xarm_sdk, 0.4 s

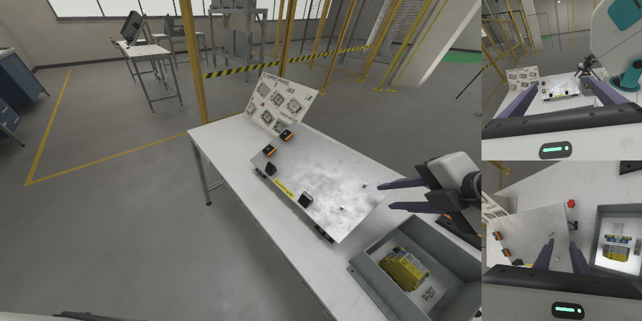R 446 -333 200, 53 5 -84, -72 -49 -48, 40. L 205 223 583, 58 -76 -29, -79 -62 3, 128. Base. Camera 152 12 546, 73 11 -68, 15 -99 0
right.set_servo_cartesian([445.8, -332.8, 199.9, -150.1, -13.1, -63.4])
right.set_gripper_position(264)
left.set_servo_cartesian([205.1, 222.9, 583.0, 173.6, -73.0, -45.7])
left.set_gripper_position(850)
base.move(0.0, 0.0, 0.0)

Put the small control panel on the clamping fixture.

right.set_servo_cartesian([404.6, -376.1, 144.4, -166.6, -1.4, -55.8])
left.set_servo_cartesian([205.6, 222.8, 582.9, 173.6, -73.0, -45.7])
